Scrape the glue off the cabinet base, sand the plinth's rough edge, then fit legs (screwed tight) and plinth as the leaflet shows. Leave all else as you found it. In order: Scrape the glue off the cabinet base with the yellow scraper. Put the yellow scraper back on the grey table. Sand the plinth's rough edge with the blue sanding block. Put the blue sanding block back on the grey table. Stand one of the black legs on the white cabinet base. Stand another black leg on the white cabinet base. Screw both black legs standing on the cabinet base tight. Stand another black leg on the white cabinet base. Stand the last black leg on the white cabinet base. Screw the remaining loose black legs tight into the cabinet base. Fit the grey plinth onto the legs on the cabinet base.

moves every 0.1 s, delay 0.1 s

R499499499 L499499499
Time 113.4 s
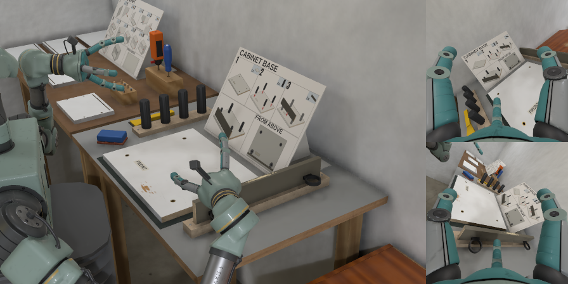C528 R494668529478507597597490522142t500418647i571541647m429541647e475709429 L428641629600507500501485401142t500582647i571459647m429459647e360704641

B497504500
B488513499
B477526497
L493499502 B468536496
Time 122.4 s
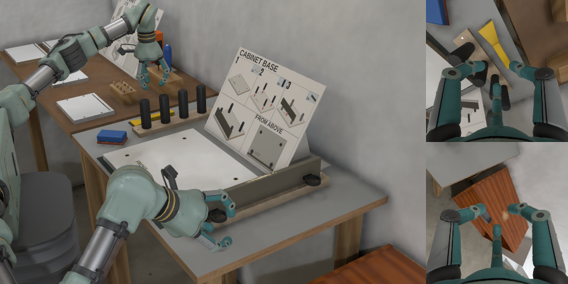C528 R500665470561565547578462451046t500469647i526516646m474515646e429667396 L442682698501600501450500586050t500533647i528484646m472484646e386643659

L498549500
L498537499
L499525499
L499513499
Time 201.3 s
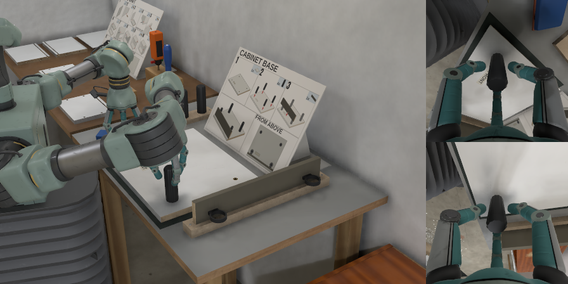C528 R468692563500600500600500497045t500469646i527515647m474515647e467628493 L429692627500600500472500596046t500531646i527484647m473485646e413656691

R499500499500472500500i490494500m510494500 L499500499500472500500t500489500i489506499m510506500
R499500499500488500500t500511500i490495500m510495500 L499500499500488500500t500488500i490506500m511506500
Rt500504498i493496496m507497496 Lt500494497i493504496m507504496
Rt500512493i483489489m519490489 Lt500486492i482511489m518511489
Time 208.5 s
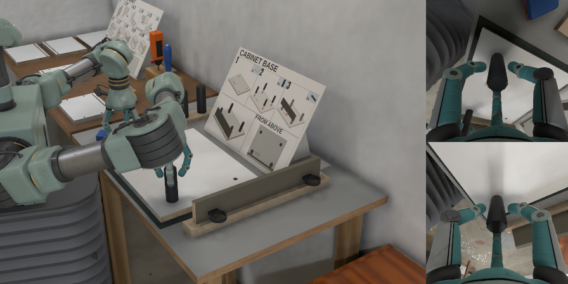C528 R468692563500600500594500465046t500469647i527515646m474515646e468629493 L429692627500600500494500600045t500531646i526485646m474485647e412653692

R499498499500432500500 L499499499500450500500t500488500i491506500m510506500
R499499499501435500500t500504500i497498500m503498500 L500499499500470500500i491506500m510506500
R499500499500452500500t500512500i490495500m509495500 Lt500489500i490506500m510506500
R500500499500472500500t500512500i490495500m509495500 Lt500496498i496502498m505503497
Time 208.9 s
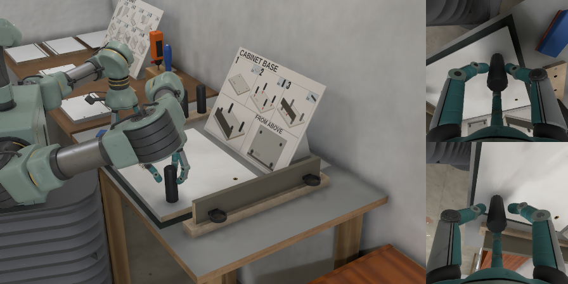C528 R468692563500600500591500541044t500470647i526515646m474515646e467626493 L429692627500600500436500577031t500523647i520489647m480488647e413657691

Rt500511500i490494500m510494500 Lt500487493i485508491m515510490
Rt500504498i496497498m504498498 Lt500479488i475514483m525516482
R500500499t500513493i485491491m515492491 Lt500483491i481510488m519513488
Rt500521487i476485483m525486483 Lt500485492i482510490m517512489
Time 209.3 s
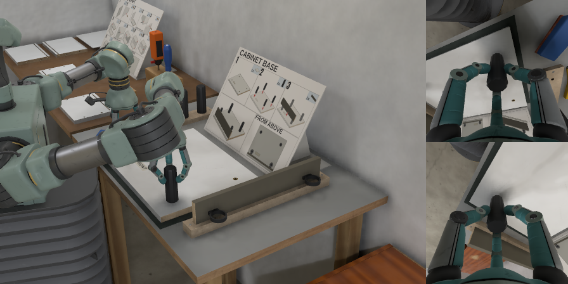C528 R468692563500600500579501562030t500477648i519511648m480511647e467626493 L429693627500600500433500575028t500522646i519489646m482489646e413658691

Rt500523487i475485482m526486483 Lm517512490
Ri475485483
R499498499501512500500 L499498499500512500500
R499498499501534500500 L499498499500534500500
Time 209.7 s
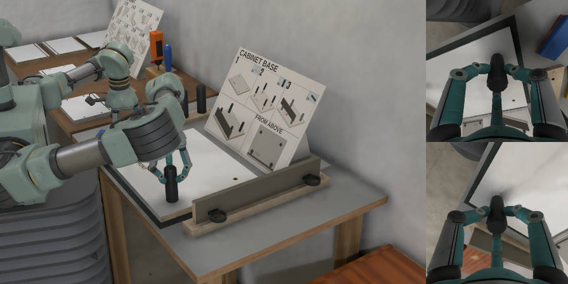C528 R468693563500600500579501562027t500478646i518511646m481511645e467626493 L429693627500600500434500575028t500523646i519490646m482489646e413658690

R500498499500554500500 L499498499500555500500
R500498499500566500500e504510501 L499498499500566500500
R499498500500570500500 L499498499500570500500
R499498499500571500500 L499498499500570500500
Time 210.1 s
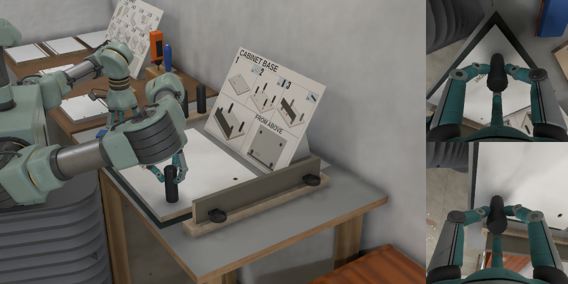C528 R468693563499600500599501517027t500478646i519510646m482511645e467628493 L429693627500600500478500597028t500523646i519489646m481490646e412654691

R499498499500571500500 L499498499500571500500
R499498499500571500500m524485485 L499498499500571499500
R500498499500571500500 L499498499500571499500
R499498499500571500500 L500498499500571499500i483511490
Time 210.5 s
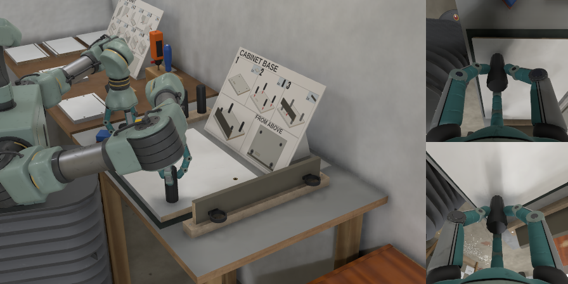C528 R468693563499600500580501439027t500478646i519511646m482511645e468631493 L429693627500600500556501583028t500523646i519489645m481490646e410650692

R500498499500571500500 L500498499500571500500t500483493i482512490m519512489
R499498499500571500500 L500498499500571500500
R499498499500571500500 L500498499500571500500t500481491i479514487m521513487
R499498499500572500500e504514503 L500499498500571499500t500479490i477515485m524515485
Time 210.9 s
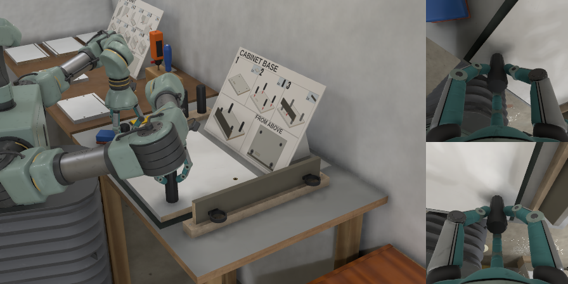C528 R468693563500600500510500400027t500478646i519511646m481511645e469634493 L429693627500600500599500516027t500522646i519489646m482489646e408646693

R499498499500572500500 L500498498500571499500t500482491i479514487m521514487
R499498499500571500500m524484484 L499498498500571499500t500480490i477516485m524515485
R499498499500571500500 L500498499500572499500t500479489i476517483m525516483
R499498499500571500500 L500498498500572500500
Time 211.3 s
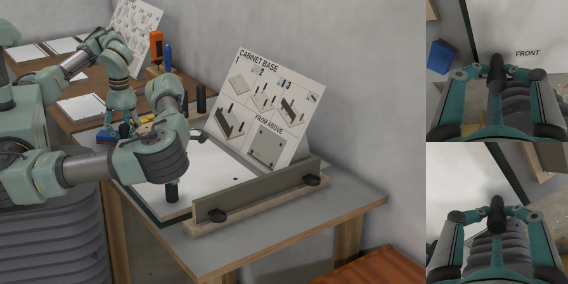C528 R468693563500600500433500425027t500479646i519511646m481511645e471639493 L429693627500600500579500438027t500522646i519489645m482489646e407643693

R499498499500571500500 L500498498500571500500
R499498500500571500500 L500498498500571500500i476516484
R499498499500571500500e504518505 L499498498500571499500
R500498499500571500500 L499498498500571499500
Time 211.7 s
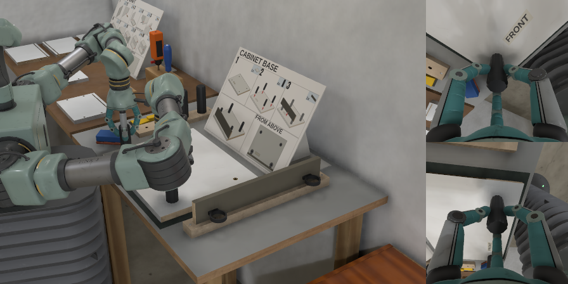C528 R468693563500600500400500498027t500478646i519511646m482511645e472643494 L429693627500600500508500400027t500522646i519489645m482489646e406640693

R500498499500571500500 L499498498500571499500
R499498499500571500500 L499498498500571500500
R499498499500571500500 L499498498500572500500
R499498499500571500500 L499498498500572500500
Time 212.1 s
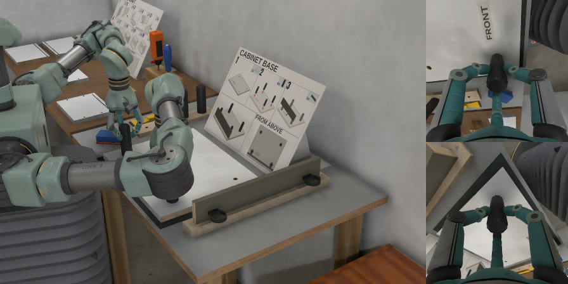C528 R468693563500600500430500572027t500478646i519511646m482511645e473649495 L429693627500600500433500426027t500522646i519489645m482489646e405637693

R500498499500571500500 L499498498500572500500
R500498499500571500500 L499498498500571500500
R499498499500560500500t500511495i487491493m512491493 L499498498500560500500t500489495i487509493m514509493
R499498499500540500500t500501500i499500500m500500501 L499498498500540500500t500501500i499500500m501500500
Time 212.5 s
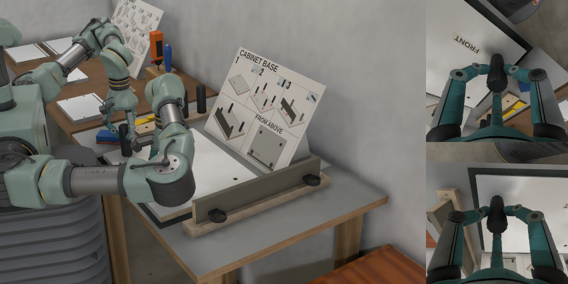C528 R468693563500600500505500600027t500478646i519511646m482511645e474654497 L429693627500600500400500500027t500522646i518489645m481489646e404635692

R499498499500520500500t500499500i501501500m499501500 L499498498500520500500t500501500i501499500m499499500
Rt500498500i502502500m498501500 Lt500502500i502499500m498498500
Rt500497499i502502499m497501499 L499499499t500503500i503499500m498498500
Rt500494500i505503500m494503500 Lt500506500i506498500m495496500
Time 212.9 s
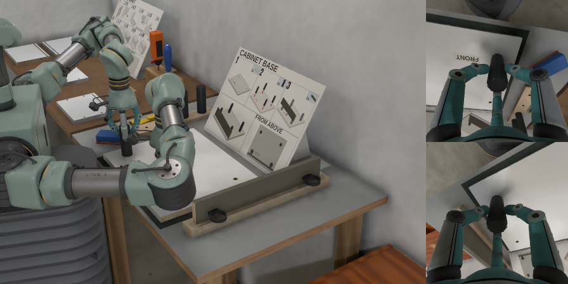C528 R468692563500600500540500592032t500476647i521512646m480513646e474657498 L429693627500600500406500535032t500525646i520487646m479489646e404634692

Ri505503500
Rm496502501 Li504498501
R499499499500496500500i502501501 L499499499500496500500m498499500
R499499499500477500500t500499500i501501501 L499499499500477500500
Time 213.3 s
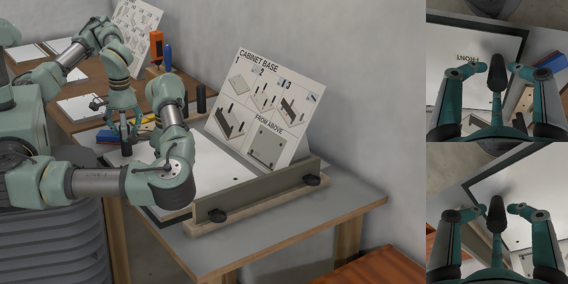C528 R468693563500600500540500592043t500470646i526515646m475515646e474657498 L429693627500600500406500535043t500530646i525485646m474485646e404634692

R499499499501455500500m499500500 L499499499500455500500i501499500
R500499499501438500500e499487495 L499499499500438500500e502504500
R499499499501431500500 L499498499500431500500i501500500
R499499499500430499500 L499498499500430500500
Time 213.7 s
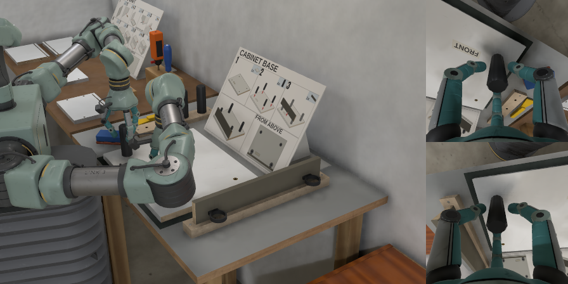C528 R468693563499600500501500600046t500469646i527516647m474515646e474654496 L429693627500600499400500495045t500530646i526484647m473485647e404636693

R499498499500429499500 L499498499500429500500
R499498499500429499500 L499499499500429500500
R499498499500429500500 L499499499500429500500
R499499499500429500500 L499499499500429500500
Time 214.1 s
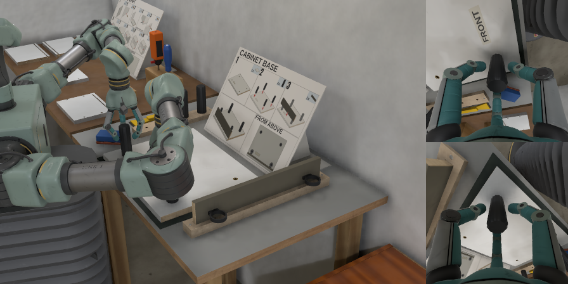C528 R468693563500600500428500569046t500469646i527516647m473515646e473648495 L429693627500600500435500424045t500530646i527485647m473485647e405637693

R499499499500429500500 L499499499500429500500
R499499499500429500500 L499498499500429500500
R499498499500429500500e497488498 L499498499500429500500
R499498499500429500500 L499498499500429500500
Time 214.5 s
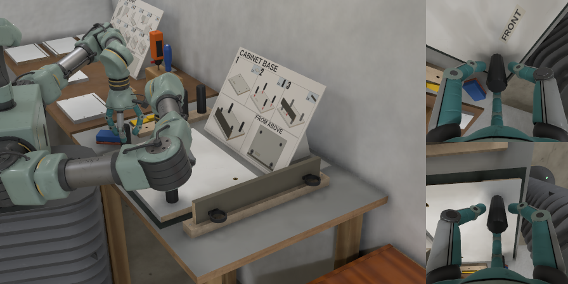C528 R468693563500600500400500494046t500469646i527516647m473515646e472642494 L429693627500600500512500401045t500530646i527485647m473485647e406641693

R499499499500429500500 L499499499500429500500e504507499
R500498499501429500500 L499499499500429501500
R500499499500429500500 L499499499500429500500
R499499499500429500500 L499499498500429500500
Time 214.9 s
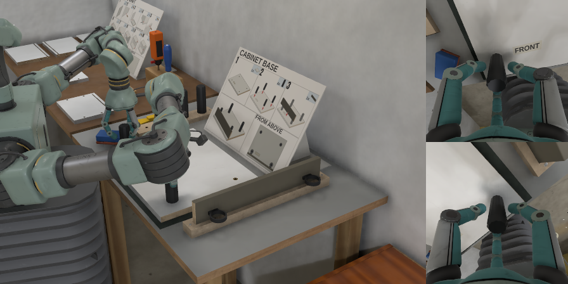C528 R468692563500600500437500423046t500469646i527516647m473515646e471637493 L429693627500600500581500441045t500530646i527485647m473485647e407643693

R499499499500429500500 L499498498500429500500
R499498499500429500500 L499498499500429500500
R499498499500429500500 L500499499500429500500
R499498499500429500500 L499499499500429500500
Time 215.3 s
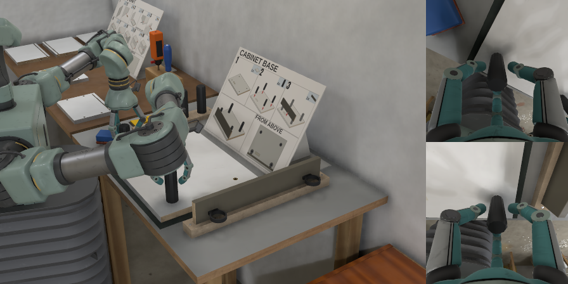C528 R468692563500600500514500401046t500469646i527516647m473515646e469633493 L429693627500600500598500519045t500530646i527485647m473485647e408646693

R499499499500429500500 L499499499500430500500
R499499499501429500500 L499498499500429500500
R499499499500429500500 L499499499500429501500
R499498499500428500500 L499499499500429501500
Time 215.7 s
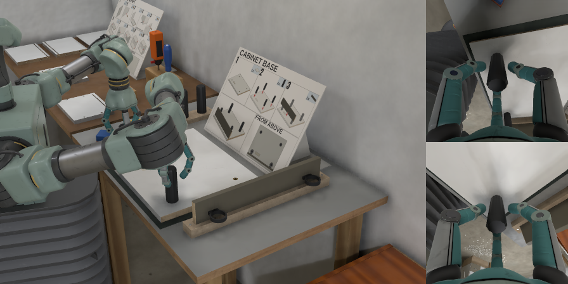C528 R468692563500600500582500443046t500469646i527516647m473515646e468630493 L429693627500600500553500585045t500530646i527485647m473485647e410651692

R499499499500428500500 L499499499500429500500
R499499499500429500500 L499498499500429500500
R499499499500433500500t500504500i496498500m503498500 L499498499500433500500t500497500i496502500m504502500
R499499499500450500500t500512500i489494500m510495500 L499499499500450500500t500489500i490506500m510506500
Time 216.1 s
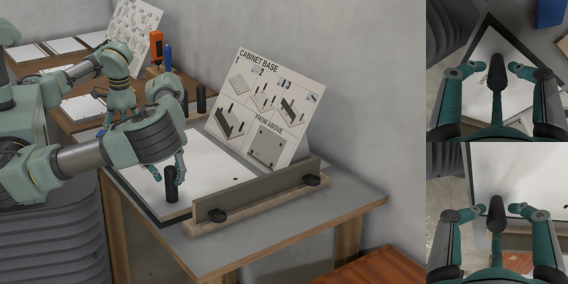C528 R468692563500600500598500522046t500469646i527516647m473515646e467627493 L429693627500600500474500597045t500530646i527485647m473485647e412655691

R499499499500470500500i489494500m510495500 L499500499500471500500t500489500i489506500m510506500
Rt500511500i490494499m510494500 L499500499500488500500t500489500i490506500m510506500
R500500499500496500500t500504498i495496497m504497498 Lt500496497i494503496m506504496
Rt500512493i484490490m516491491 Lt500488493i483509489m517510489
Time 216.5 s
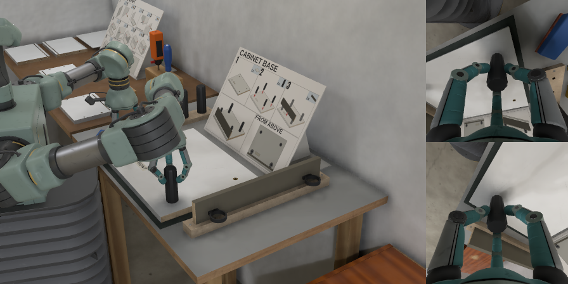C528 R468692563500600500578500562030t500478648i519512648m480512648e466625493 L429692627500600500434500575030t500523647i520489648m480488648e413658691

Rt500520488i475484482m525486483 Lt500480488i474515481m526516481
Rt500522487i473484481m527485482 Lt500479489m526516482
Rt500522488i474485482m526486483 Lm525516483
R499498499500512500500i474485483 L499498499500512500500i475514484
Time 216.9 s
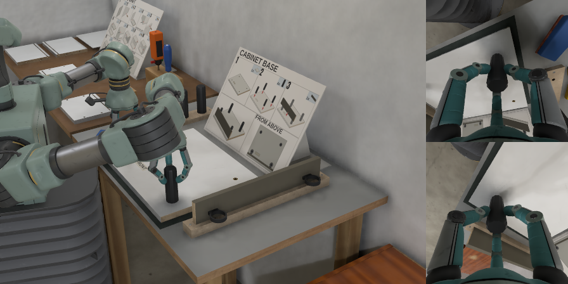C528 R468693563500600500578500563027t500478646i518510646m481510646e467626493 L429693627500600500434500575027t500522645i519490645m482489646e413658691

R499498499500534500500e503508500 L499498499500534500500
R499498499500555500500 L499498499500555500500
R499498499500567500500 L499498499500566499500
R499498499500570500500 L499498499500570499500
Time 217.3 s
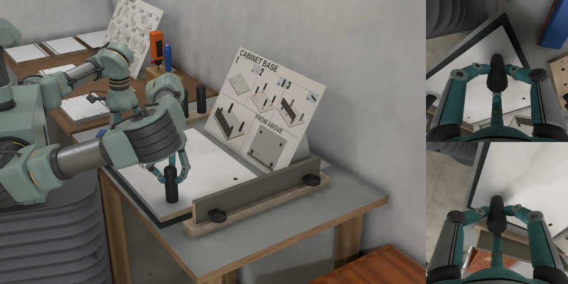C528 R468693563500600500593500537027t500478646i519510646m481511646e467627493 L429693627500600500459500591027t500522645i518489645m481489646e413656691

R499498499500571500500 L499498499500571499500
R499498499500571500500 L500498499500571500500
R499498499500571500500 L500498498500571500500
R499498500500571499500 L500498498500571500500
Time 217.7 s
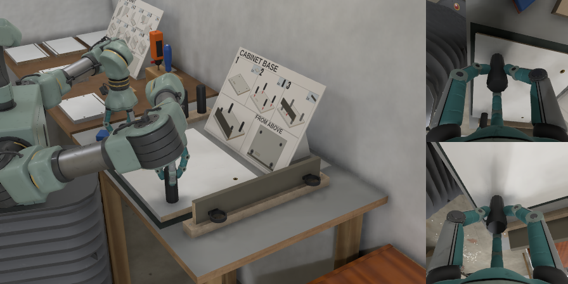C528 R468693563499600500591500458027t500478646i519510646m481511646e468630493 L429693627500600500538500592027t500522645i518489645m481489646e410651692

R499498499500571499500 L500498498500571499500
R499498500500571500500 L500498499500571499500
R499498499501571500500t500521489m525484483 L500498499500571499500
R500498499500571500500 L500498498500571500500
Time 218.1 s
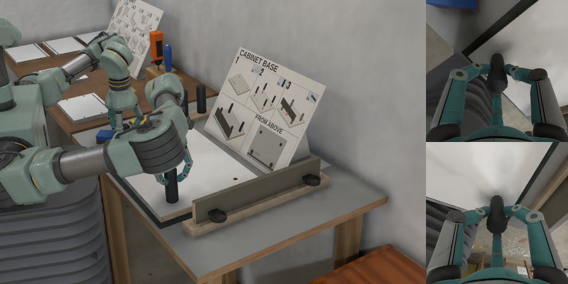C528 R468693563500600500531500405027t500478645i519510646m481511646e469633493 L429693627500600500594500535027t500522645i518489645m481489646e409647693

R499498499500571500500 L500498498500571500500
R499498500500571500500 L500498498500571500500
R499498499500571500500e504515502 L499498498500571499500
R499498499500571500500 L499498498500571499500
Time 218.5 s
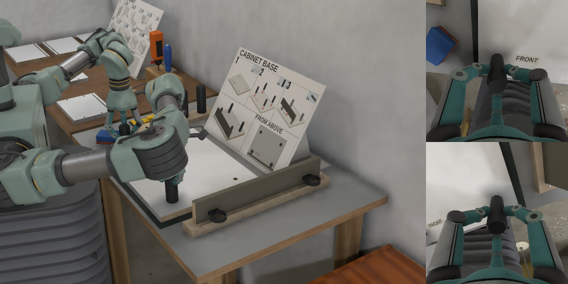C528 R468693563500600500452500413027t500478645i519511646m481511646e470636493 L429693627500600500589500455027t500522645i518489645m481489646e407644693

R500499499500571500500 L499498498500572499500
R500498500500571499500 L499498498500572500500
R499498499500571499500 L499498498500572500500
R499498499500571499500 L499498498500571500500
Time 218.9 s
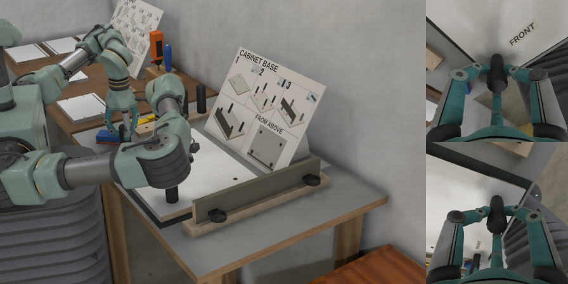C528 R468693563499600500403499476027t500479645i519511646m481511646e471641493 L429693627500600500528500404027t500522645i518489645m481489646e406641693

R500498499500571500500 L499498498500571500500
R500499499500571500500e504520505 L499498498500571500500
R500499499500572500500 L499498498500571500500
R499498499500572500500 L499499498500571500500i476516484m525517483
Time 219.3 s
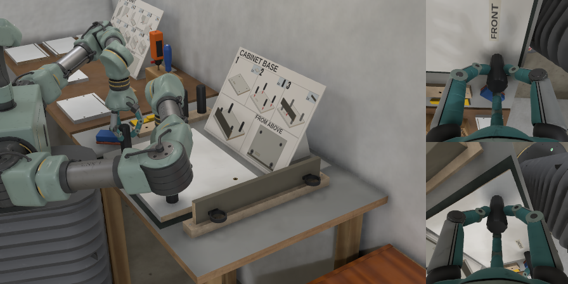C528 R468693563500600500416500555027t500478645i519510646m481511646e472646494 L429693627500600500448500414027t500522645i518489645m481489646e405638693

R499498499500571500500 L499498498500571500500
R499499499500571500500 L499498499500571500500
R500498499500571500500 L499498499500571500500
R499498499500560500500t500511495i486492493m513491493 L499498499500560500500t500490495i487508493m514509493e497492499
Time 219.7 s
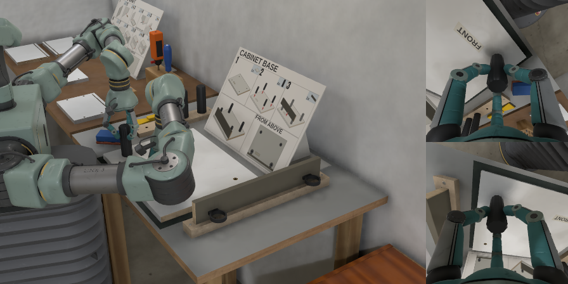C528 R468693563499600500483500599027t500478645i519510646m481511646e474653496 L429693627500600500402500479027t500522645i518489645m481489646e404636693

R499498499500540500500t500501500i499500500m501500500 L499498499500540499500t500499500i499500500m500500501
R499499499500520499500t500499500i501501500m499501500 L499498499500520500500t500501500i501499500m499499500
Rt500498500i502501500m498501500 Lt500502500i502499500m498498500
Rt500497500i502502500m497501500 L499499499500502500500t500503499i503499499m498498499
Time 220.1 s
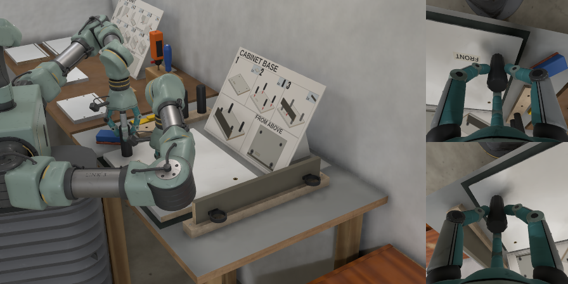C528 R468693563500600500538500593031t500477646i521511647m480512646e474657497 L429693627500600500406500533031t500524646i519488646m479489647e403634692

Rt500494500i505504500m494502500 Lt500505500i506497500m495497500
R499499499t500494500i505504500m495503500 Lt500505500
Rt500496500m496502500 Lt500504501i505498501
R499498499500496500500 L499499499500496500500
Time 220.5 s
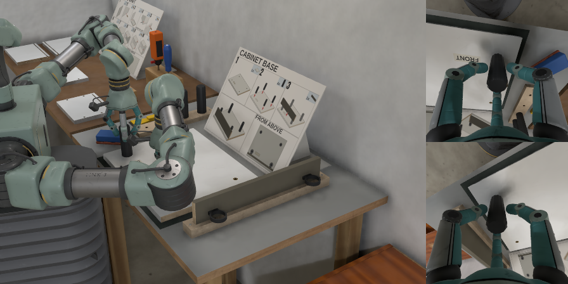C528 R468693563500600500539500592041t500471646i525514647m476514646e474657497 L429693627500600500406500535041t500529646i524486646m475486646e403634692

R499498499500480500500 L499499499500478500500
R499498499500460500500 L499499499500456500500m499499500
R500499499500445500500 L499499499500439500500
R499499499500439500500 L499499499500432500500
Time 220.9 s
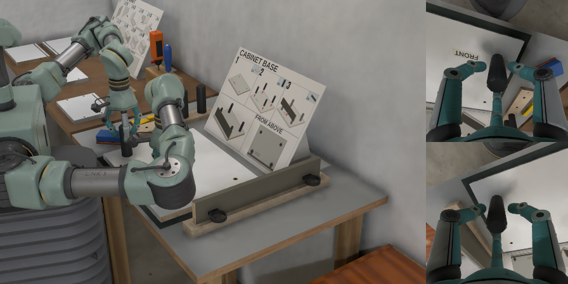C528 R468693563500600500521500598045t500469646i527515647m474515646e474655497 L429693627500600499401500516045t500531646i526485646m474485646e403634692

R499499499500438500500 L499498499500431500500
R499498499500437500500 L499498499500431500500
R499498499500437500500 L499498499500431500500
R499498499500437500500e498488497 L499499499500430500500
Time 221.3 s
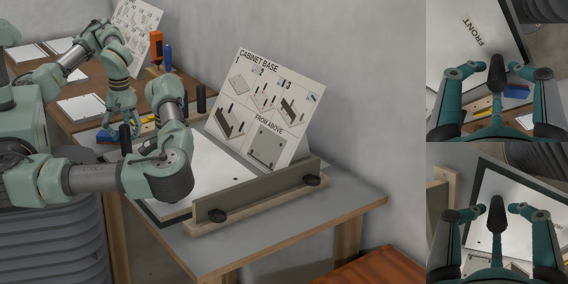C528 R468693563500600500452500588045t500469646i527515647m474515646e473649495 L429693627500600500419500441045t500531646i527485646m473485646e404637693

R499499499500437500500 L500499499500430500500
R500499499500437500500 L500499499500430500500e503505500
R499498499500437500500 L500498499500431500500
R499498499500438500500 L499498499500431500500
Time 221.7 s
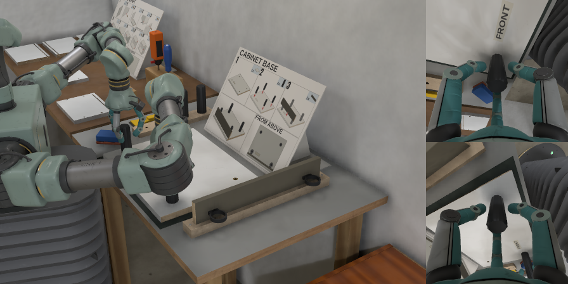C528 R468693563500600500406500533045t500469646i527515647m474515646e472645494 L429693627500600500487500401045t500531646i527485646m473485646e406640693

R499498499501438500500 L498499499500431500500
R499499499500440500500t500503500i496498500m503499500 L499499499500430500500
R499499499500455500500t500511500i489494500m510495500 L499499499500430500500
R499500499500473500500 L499499498500430500500
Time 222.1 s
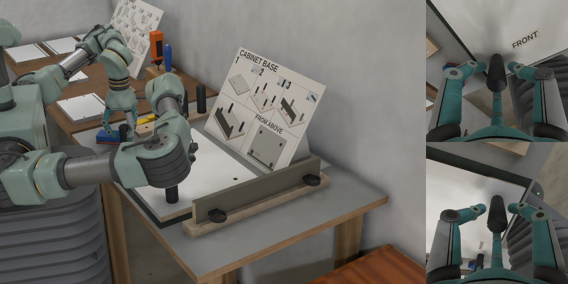C528 R468693563500600500407500463044t500470646i526515647m474515646e471640493 L429693627500600500562500422045t500531646i527485646m473485646e406642693

Rt500511500i490494500m510494500 L499499499500431500500
Rt500503499i494497497m504497498 L499499499500434500500t500496500i497501500m503502500
Rt500511494i484490490m516491491 L499499499500451500500t500489500i490505500m510506500
Rt500520488i474484481m526486482 L499499499500471500500t500489500
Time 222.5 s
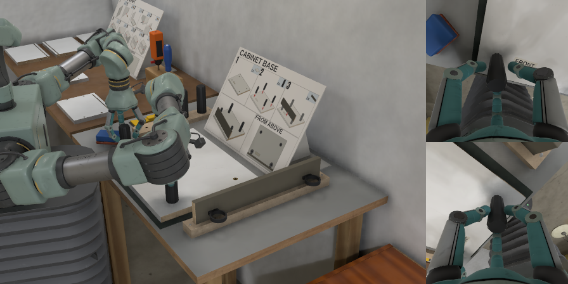C528 R468692563500600500419500442030t500478648i519512648m480512648e471639493 L429693627500600500600500490044t500530646i526485646m473485646e408645693

Rt500522488i473483481m527485482 L499500499500488500500t500489500i490506500m510506500
Rt500521489i474484482 Lt500497498i495503497m505502497
Lt500488493i483509490m515509491
Rm526486483 L499500499t500480488i473514482m524515483
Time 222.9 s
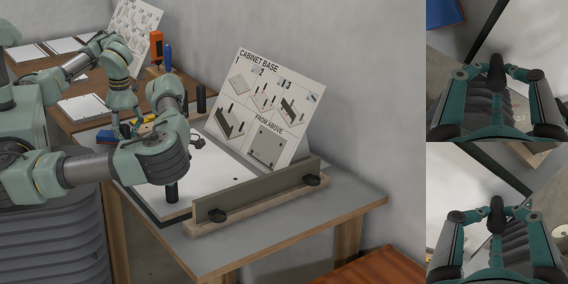C528 R468693563500600500418500442027t500478646i518511646m481511646e471639493 L429693627500600500599500516029t500522648i521489648m481488647e408646693

Lt500484492i479511488m519511489
Lt500486493i480510489m517510490
R499498499500511500500 L499498499500511500500
R499498500500530500500 L499498499500530500500
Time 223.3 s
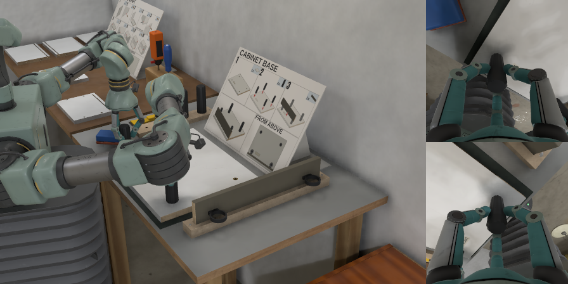C528 R468693563500600500418500442027t500478646i518511646m481511646e471639493 L429693627500600500599500516028t500521646i520489646m481489646e408647693

R499499500500549500500 L499498499500549500500
R499499499500559500500 L499498498500559500500
R499498499500563500500 L499498498500562500500
R499498499500564500500e504518503 L499498499500563500500
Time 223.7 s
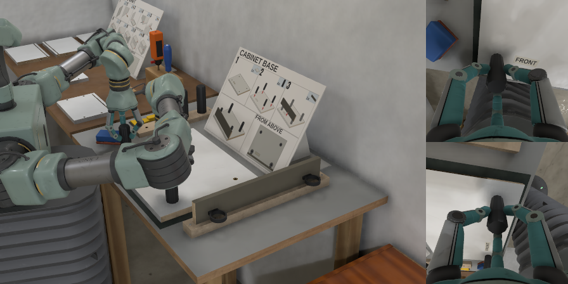C528 R468693563500600500400500492027t500479646i519510646m482512646e471641494 L429693627500600500593500463028t500521645i519488646m481490646e408645693

R499499499500564500500 L499498499500564499500t500485493i480512488m520510489
R499499499500564500500m524483483 L499498499500564499500t500486494i482511490m519509490
R499499499500564500500 L499498499500563499500
R499499499500564500500 L499498499500563500500
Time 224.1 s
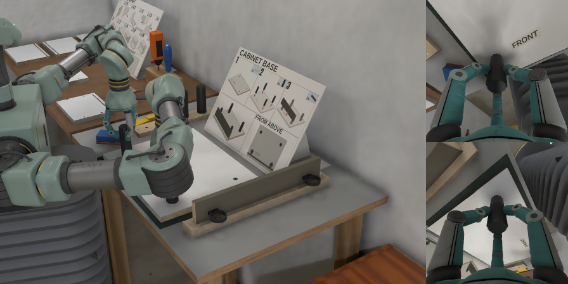C528 R468693563500600500421500561027t500479646i520509646m483512645e473647494 L429693627500600500544500410028t500521645i519489646m480490646e406642693

R499498499500553500500 L499498499500563500500
R499498499500533500500i470489482m521481484 L499498499500563500500
R498498499500515500500i469491482m519479485 L499498499500563499500
L499498499500564499500t500484492i479513488m522510488
